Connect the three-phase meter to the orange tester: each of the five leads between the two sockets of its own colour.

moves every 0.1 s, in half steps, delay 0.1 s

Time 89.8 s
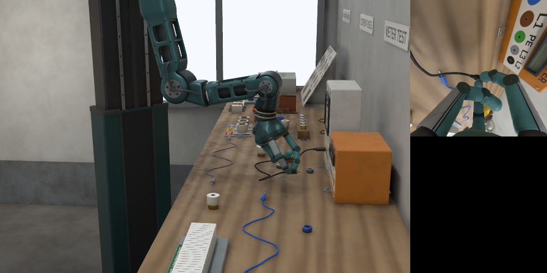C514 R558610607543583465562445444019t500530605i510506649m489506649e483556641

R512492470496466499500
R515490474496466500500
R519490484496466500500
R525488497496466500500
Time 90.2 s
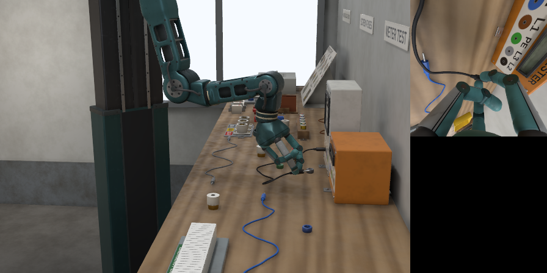C514 R562608601551582474574443464019t500530605i510506649m489506649e485555638

R527488502498468506500
R526490500503470510500
R522492498504476510500
R518494499504482510500
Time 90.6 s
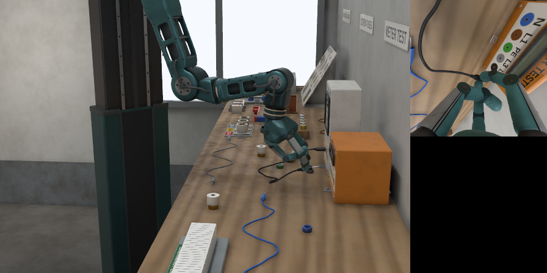C514 R567606601552584487582446482019t500530605i510506649m489506649e491553635

R512496498503488508500
R507496499501492503500
hold
R500498500500500500500
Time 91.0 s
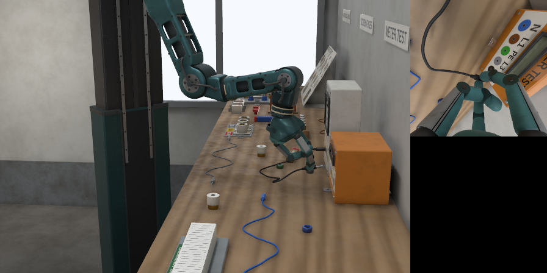C514 R570605601549587493586450489019t500530605i510506649m489506649e497551632

hold
hold
hold
hold
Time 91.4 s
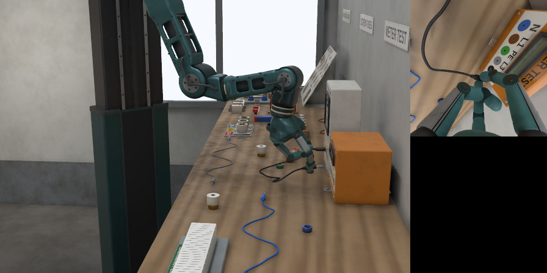C514 R569605601549587493586450488019t500530605i510506649m489506649e497551632

R506522502501500503500
R510544502501500507500
R516550502501500507500
R522542500501500507500
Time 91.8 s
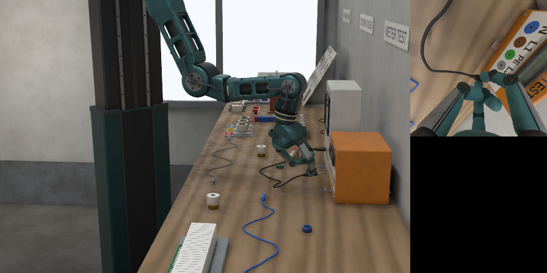C514 R571611602546588494588453488019t500530605i510506649m489506649e499550631

R518528499
R513512499499500504500
R506502500499500502500
hold
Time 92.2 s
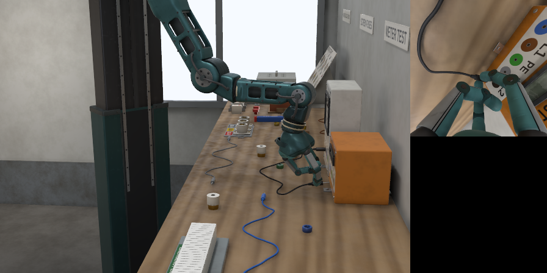C514 R575617601543590494589456488019t500530605i510506649m489506649e505547630

hold
hold
hold
R505500498500502500500
R507500499
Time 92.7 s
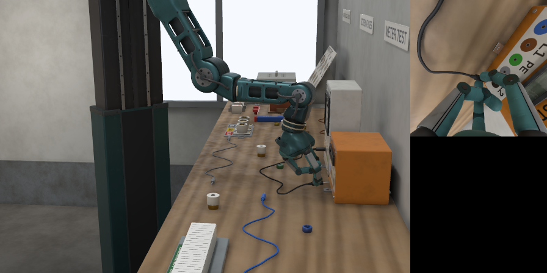C514 R575616602543590494589456488019t500530605i510506649m489506649e506546629

R509498499
R509500499
R507500499
R507500499
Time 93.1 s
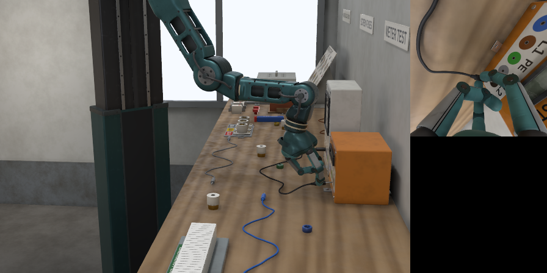C514 R576616601543590494589456487019t500530605i510506649m489506649e508545629

R509498499
R507496499
hold
R501498498
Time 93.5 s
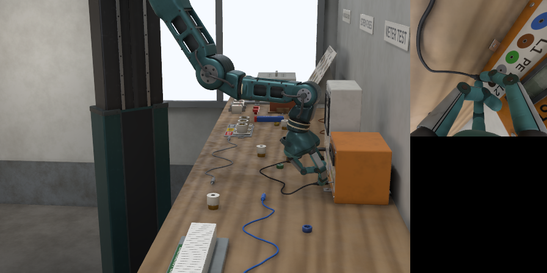C514 R578616601544590494589456487019t500530605i510506649m489506649e509544628

hold
hold
R500500500
hold
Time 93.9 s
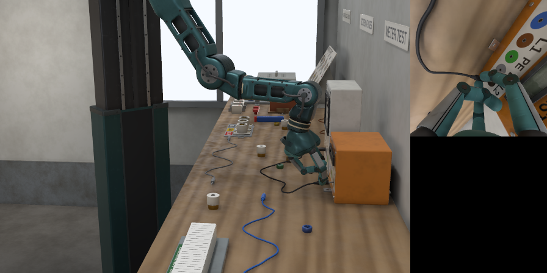C514 R578616601543590494589456487019t500530605i510506649m489506649e509544628

hold
R503498499
R507494499
R512494498
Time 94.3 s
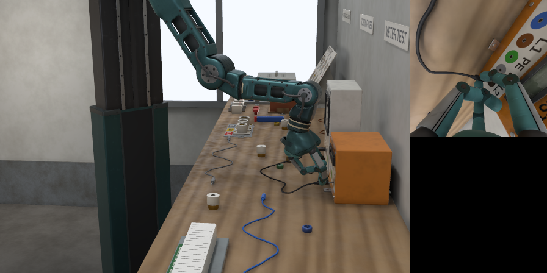C514 R578616601543590494589456487019t500530605i510506649m489506649e509544628

R514496497
R514498497
hold
hold
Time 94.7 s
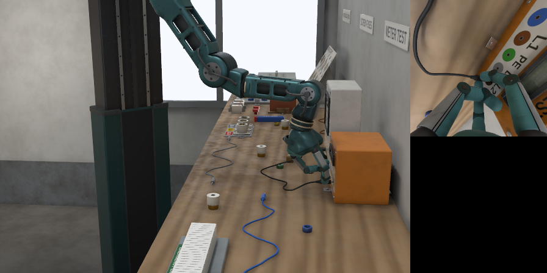C514 R580615601543590494589456487020t500530605i510506649m489506649e512543628

hold
hold
hold
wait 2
Rt500500501i510506498m490506498
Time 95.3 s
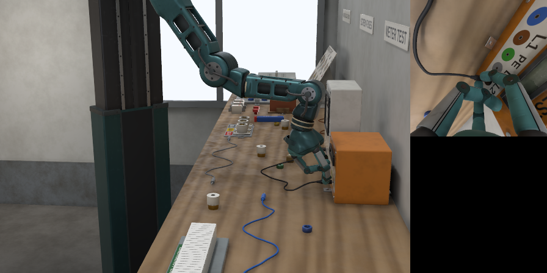C514 R580615601543590494589456487019t500530605i510506649m489506649e512543627

Rt500499500
Ri510506498m490506498
Ri506504503m494504503
Ri500500504m500500504
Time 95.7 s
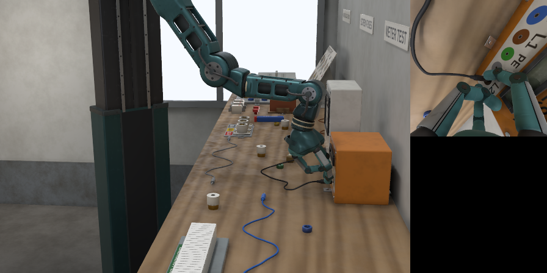C514 R581615600543590494589456487031t500529605i519511647m481511647e512542627

Rt500501500i496498503m504498503
Rt500501501i496498503m504498503
hold
hold
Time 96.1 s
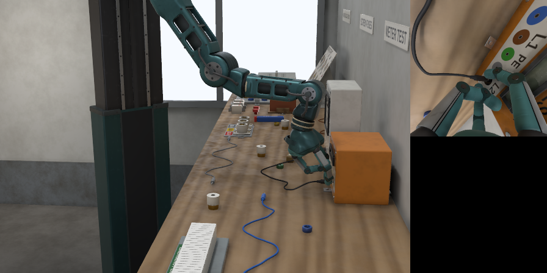C514 R581615601543590494589456487031t500529606i518510651m482510651e512542627

hold
R487502501499500493500
R475502503499500487500
R474502505500500489500
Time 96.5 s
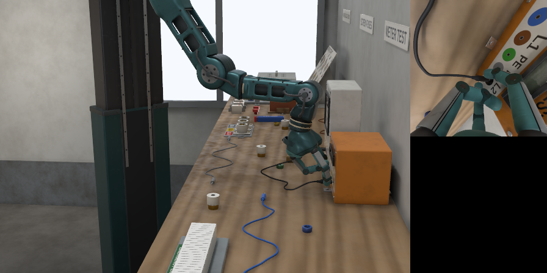C514 R579616601546588493587453487030t500530606i517510652m483510653e509544628

R481500503
R488502502
hold
hold
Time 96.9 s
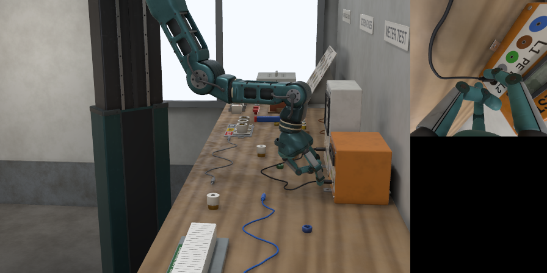C514 R575616601549587493586450487030t500530606i517510652m483510653e503548630

hold
hold
hold
hold
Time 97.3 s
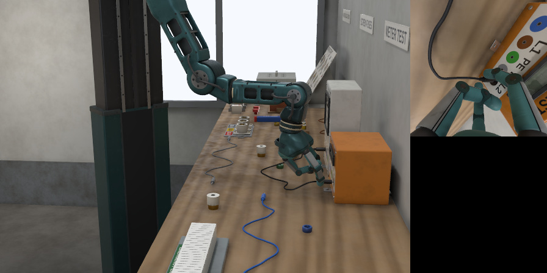C514 R575616601549587493586450487030t500530606i517510652m483510653e503548630

Ri491495500m508495500
Ri480488488m520488488
Ri480488487m520488487
Ri481489486m519489486
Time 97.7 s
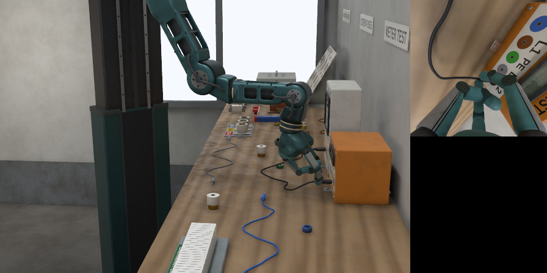C514 R576616601549587493586450487017t500530606i509505650m491505650e503548630

Ri481489485m519489485
hold
hold
Rt500500499
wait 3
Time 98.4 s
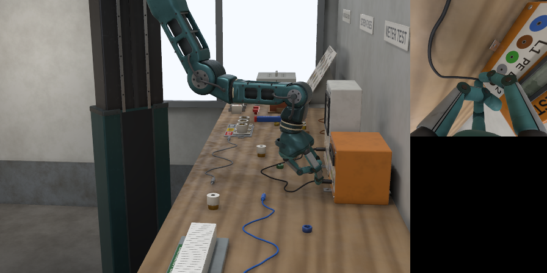C514 R576616601549587493586450487016t500530605i508505649m491505649e503548630

R507502499
R519502497
R532500496
R543496494t500500501
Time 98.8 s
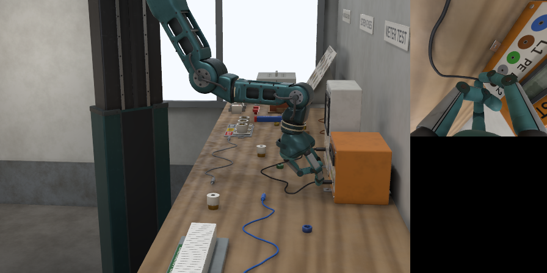C514 R576617601548587493586452487016t500530605i508504648m492505648e505547630

R549496491
R544498492t500500499
R509506499500500500500 B500500500
R507506499500500500500
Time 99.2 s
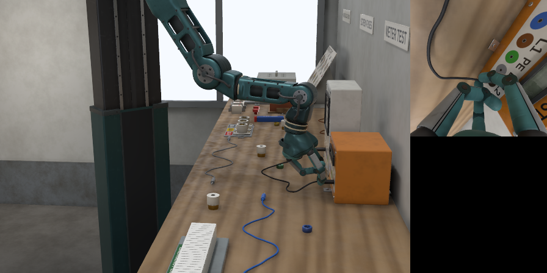C514 R578616601547588494587452487016t500530605i508504647m492505648e509545628

R510506497t500500501
hold
hold
hold
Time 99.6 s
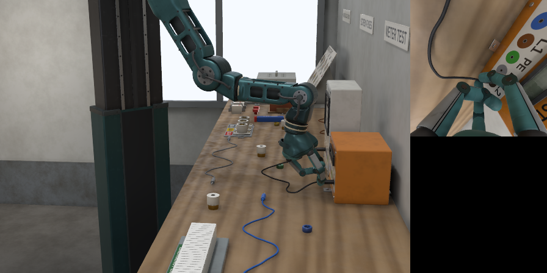C514 R577617601547588494587453486016t500530606i508504647m491505648e507545629

R507502499
hold
R504500500
R502500501
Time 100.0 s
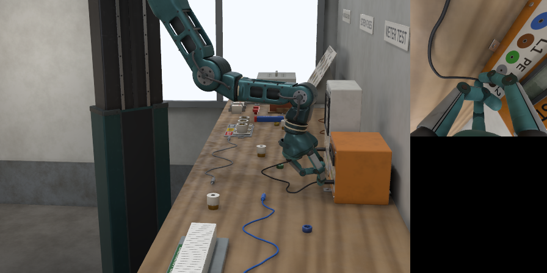C514 R577617601547588494587453486016t500530606i508504647m491505648e507546629

R502500501
Rt500500499i502501498m499500497
Ri510506499m490506499
Rt500500501m490506498
Ri510506498m490506498
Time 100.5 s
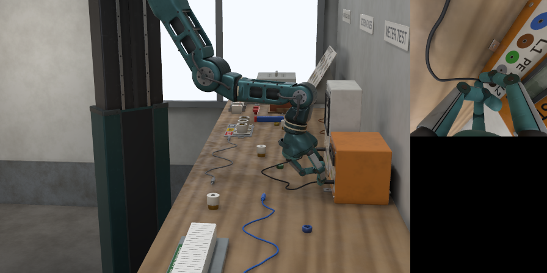C514 R577617601547588494587453486020t500530605i511506646m489506646e507546629

Ri508505503m493504503
Ri503502505m498501505
Ri498499504m503498504
Ri497499503m503498503
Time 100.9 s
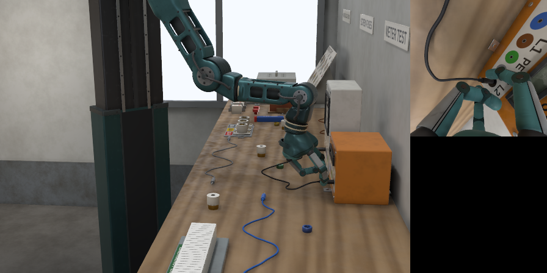C514 R578617601547588494587453487036t500530607i522512649m478512649e507546629

Ri498499502m502499502
hold
Rm500500501
hold
hold
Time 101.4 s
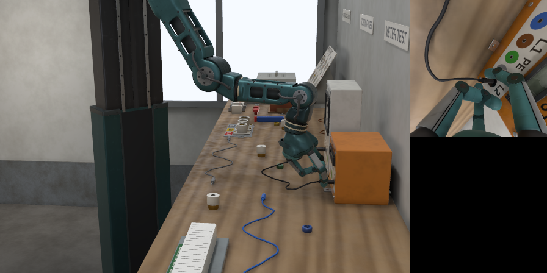C514 R578617601547588494587453487032t500530607i519511652m481511652e507546629

R493482501499500497500
R483464504498502495500
R469458507496512490500
R460462510494522483500
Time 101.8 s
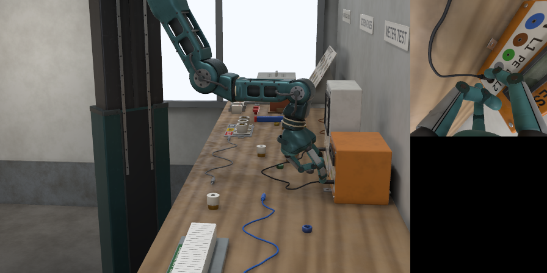C514 R576613601549587493586451486032t500530607i519511652m481511652e503548630

R449472514495528481500
R443482518496532483500
R442492526499534487500
R444498533504536491500
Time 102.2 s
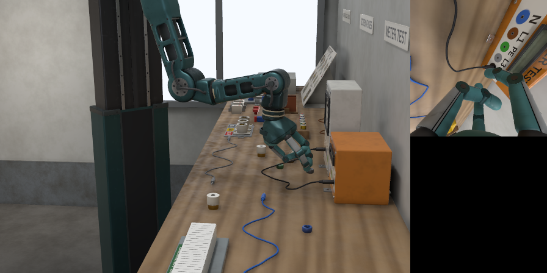C514 R566606604556580479575440472032t500530607i519511652m481511652e487555638

R449506542507536494500
R457512549508534497500
R460516553509534499500
R460514553510536502500
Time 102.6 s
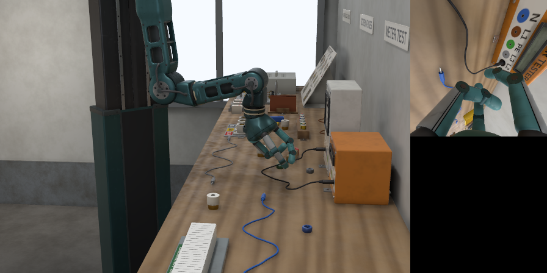C514 R554607613553578467562438452032t500530607i519511652m481511652e473558645

R457510548510536506500
R451506541510534508500
R446500532509536506500
R442496526507536505500
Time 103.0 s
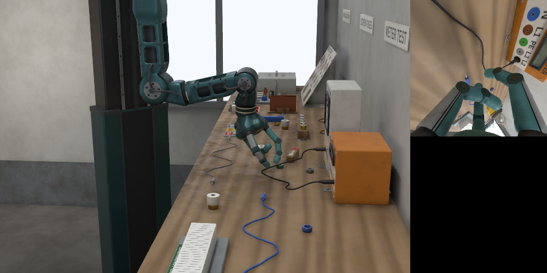C514 R544609623540582460548444433032t500530607i519511652m481511652e465558647

R439492519504536506500
R438492516502536505500
R439496519502536505500
R442502522504536506500
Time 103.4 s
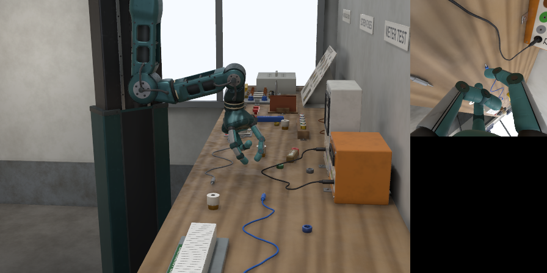C514 R531608627525585454530448420032t500530607i519511652m481511652e457557648

R443510525503536508500
R445516525501536507500
R448520529500536504500
R451522532500536504500
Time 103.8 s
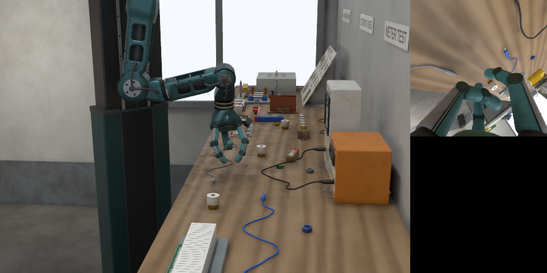C514 R517609633507587451509450414032t500530607i519511652m481511652e449556647

R457522528501532503500
R468518522500524500500
R481512514500516500500
R491506507500508500500
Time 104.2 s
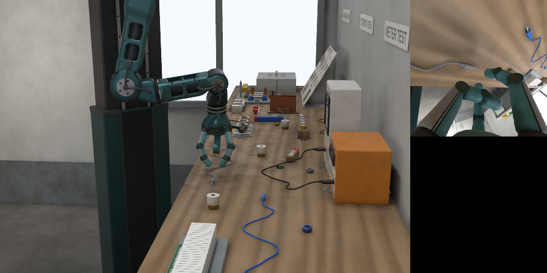C514 R508614639494587450490450414032t500530607i519511652m481511652e444555644

R495502502
hold
R500500500
hold
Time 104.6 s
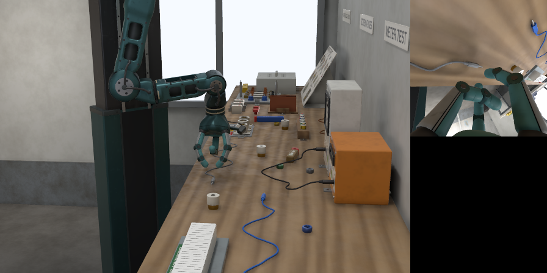C514 R506615640493587450487450415032t500530607i519511652m481511652e443554643

hold
hold
R502512501
R501524503
R501530503
